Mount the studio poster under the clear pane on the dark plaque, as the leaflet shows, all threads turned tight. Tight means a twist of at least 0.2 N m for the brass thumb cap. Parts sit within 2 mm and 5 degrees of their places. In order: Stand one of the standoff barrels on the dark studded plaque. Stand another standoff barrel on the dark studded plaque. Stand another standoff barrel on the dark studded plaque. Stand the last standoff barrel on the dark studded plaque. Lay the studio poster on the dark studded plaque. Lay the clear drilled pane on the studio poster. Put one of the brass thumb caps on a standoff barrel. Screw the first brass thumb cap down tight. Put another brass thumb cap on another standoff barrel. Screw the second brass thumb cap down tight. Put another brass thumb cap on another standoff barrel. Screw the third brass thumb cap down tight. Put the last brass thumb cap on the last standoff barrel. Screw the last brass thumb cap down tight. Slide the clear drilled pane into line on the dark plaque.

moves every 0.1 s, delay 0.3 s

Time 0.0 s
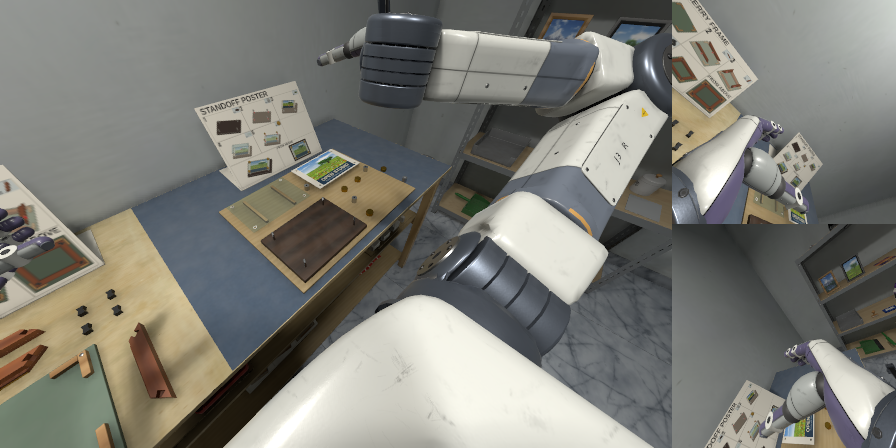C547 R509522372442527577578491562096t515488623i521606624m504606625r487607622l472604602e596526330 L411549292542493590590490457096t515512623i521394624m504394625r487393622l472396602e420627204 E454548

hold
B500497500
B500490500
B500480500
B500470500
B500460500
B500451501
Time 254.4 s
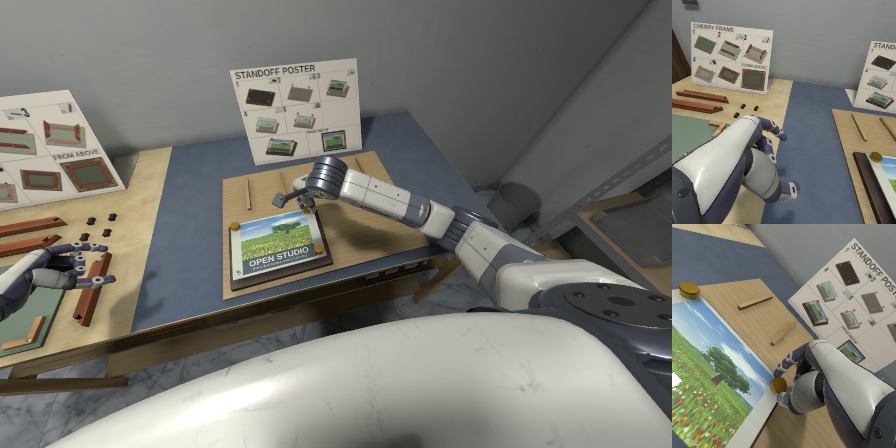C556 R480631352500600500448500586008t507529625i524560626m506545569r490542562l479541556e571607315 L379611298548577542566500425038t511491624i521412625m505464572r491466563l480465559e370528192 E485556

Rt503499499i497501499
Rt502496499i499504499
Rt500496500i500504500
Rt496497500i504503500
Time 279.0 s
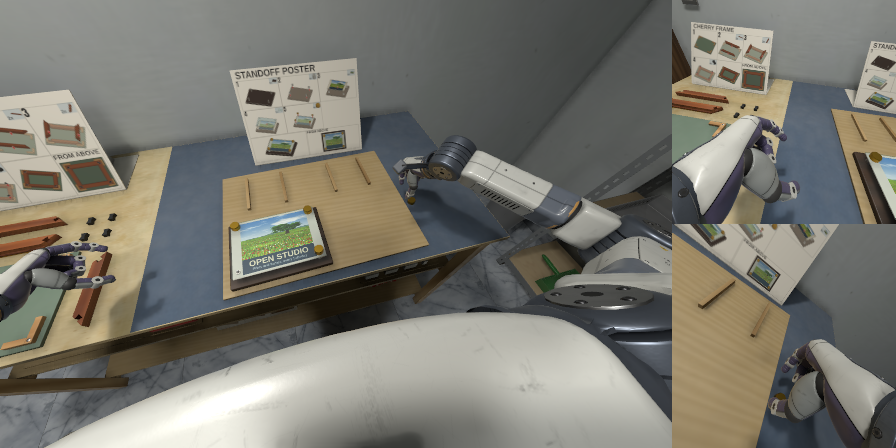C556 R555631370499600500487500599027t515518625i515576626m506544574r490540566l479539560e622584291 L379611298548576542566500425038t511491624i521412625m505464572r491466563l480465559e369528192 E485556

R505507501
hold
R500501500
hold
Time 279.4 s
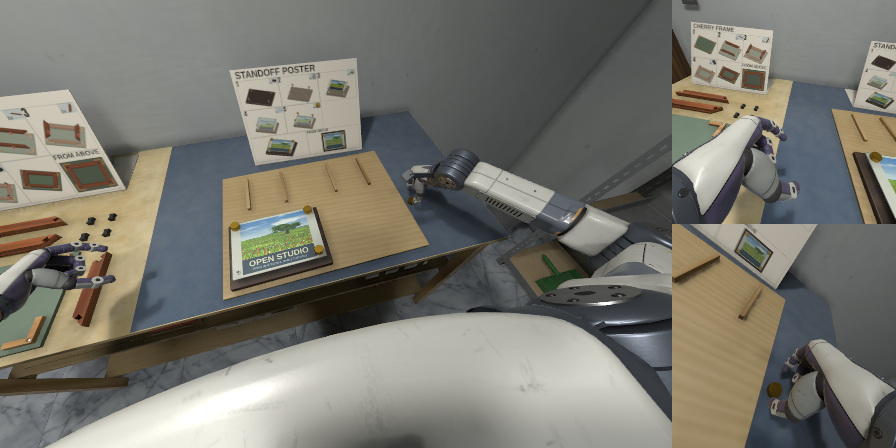C556 R563639372500600500490500600027t515518625i515576626m506544574r490540566l479539560e624584288 L379611298548577542566500425038t511491624i521412625m505464572r491466563l480465559e370528192 E485556

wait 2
R501503499t500506500i500493500
R502506499e502497499
R502510499i500493500
R501510499t500505500i500493500
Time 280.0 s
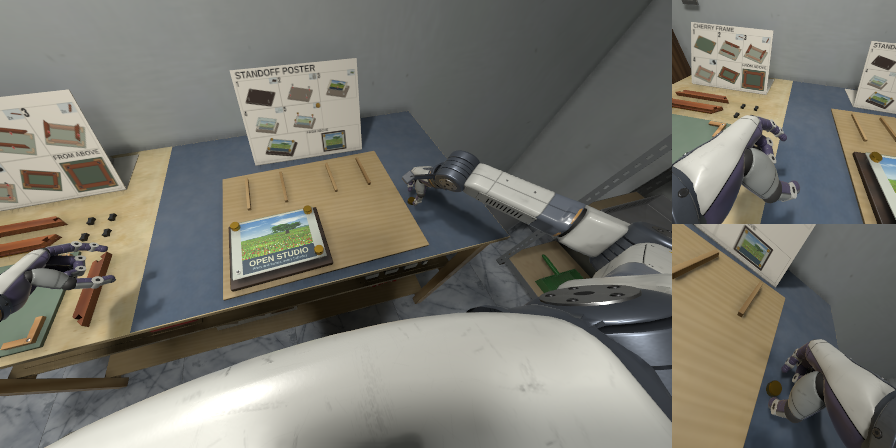C556 R563640372500600500490500600027t515518625i515576626m506544574r490540566l479539560e624584288 L379611298548577542566500425038t511491624i521412625m505464572r491466563l480465559e370528192 E485556

R500509499t500505500i500493500
R500506500t500505500i500493500
Rt500505500i501492500
R500502500t501503499i501495499
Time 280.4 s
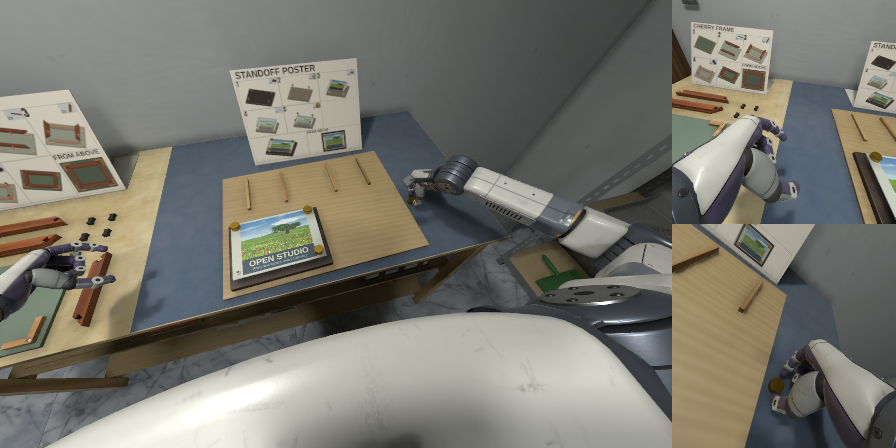C556 R564643371500600500490500600017t515524625i515568626m506544574r490540566l479539560e624584288 L379611298548577542566500425038t511491624i521412625m505464572r491466563l480465559e370528192 E485556

Rt501507498i501492497m500500499r500501498l500500499
Rt501512496i502488495m500500497r500500497l500500497
Rt501513497i502488496l501500497
Rt501513497m500500497r500500497
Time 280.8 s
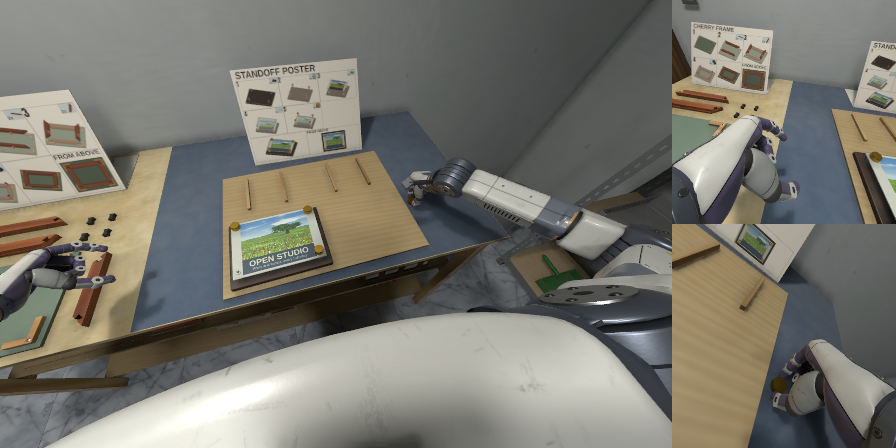C556 R564644371500600500490500600012t515527625i515563627m506544574r490540566l479539560e624585288 L379611298548577542566500425038t511491624i521412625m505464572r491466563l480465559e370528192 E485556

Rm500500497r500500497l501501497
Ri502488496m500500497r500500497
Rm500500497r500500497
R500494500m500500497r500500497l500500498
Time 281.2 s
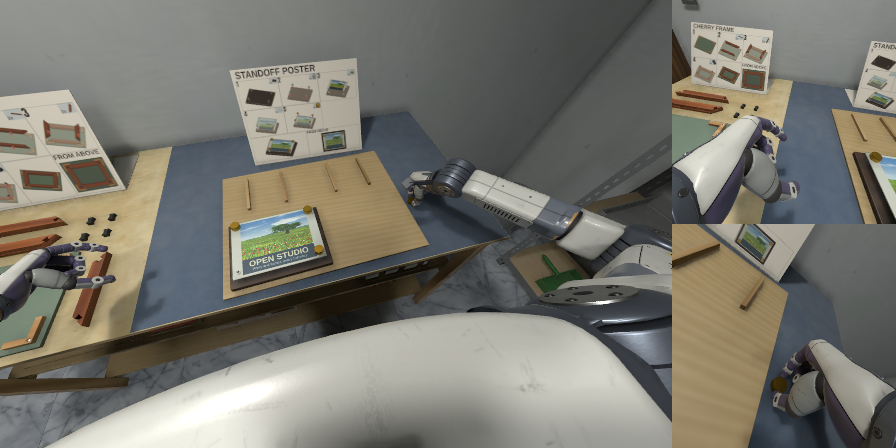C556 R564645371500600500490500600011t515528624i516562625m506544571r490540563l479539557e624585288 L379611298548577542566500425038t511491624i521412625m505464572r491466563l480465559e370528192 E485556

R500483500
R498468499t501512497m500500497r500501497l500500498
R492455496500498500500
R480455490500496501500m500500497l500501499
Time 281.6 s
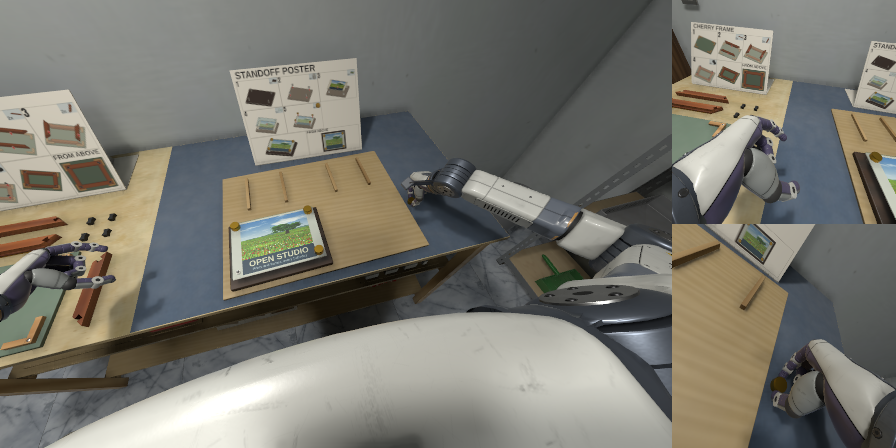C556 R564644371500600500490500600011t515528624i516562625m507544567r490540560l479540554e624584288 L379611298548577542566500425038t511491624i521412625m505464572r491466563l480465559e370528192 E485556

R466465483500493500500
R454481477500491500500m500501498r499501499l500501499
R448492474500490500500
R446498473499489500500
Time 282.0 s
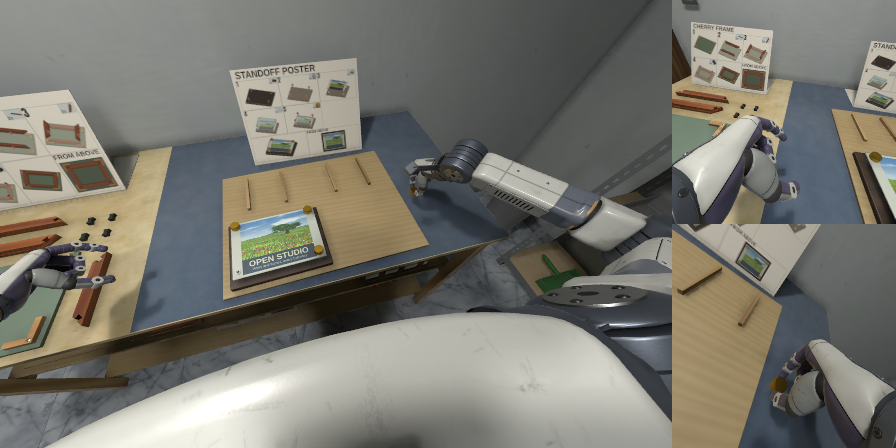C556 R560629369500600500488500599011t515528624i516562625m507544564r491541557l479540552e626579289 L379611298548577542566500425038t511491624i521412625m505464572r491466563l480465559e369528192 E485556

R447500473499488500500r500502499l500501500
R447500473500486500500
R446500473500486500500e472521519
R446500473500485501500
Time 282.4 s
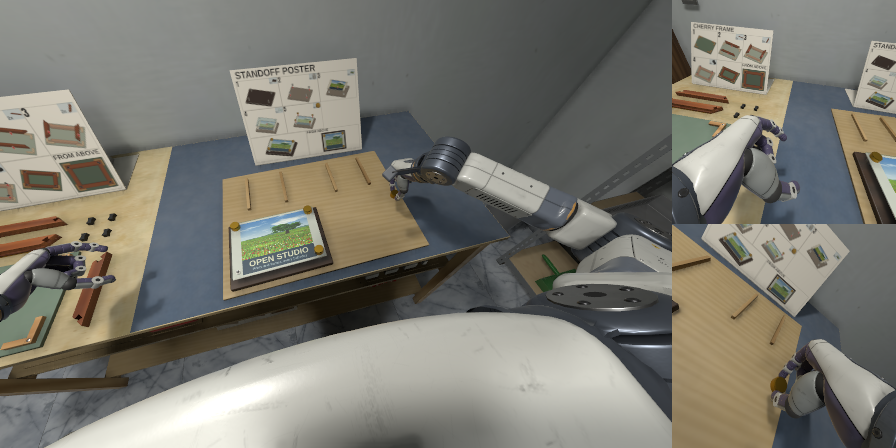C556 R541624360500600500475500597011t515528624i516562625m507545562r490542556l479541551e619587294 L379611298548577542566500425038t511491624i521412625m505464572r491466563l480465559e370528192 E485556

R446499473500485501500
R447500472500485500500
R447500473500485500500
R446500473500484500500
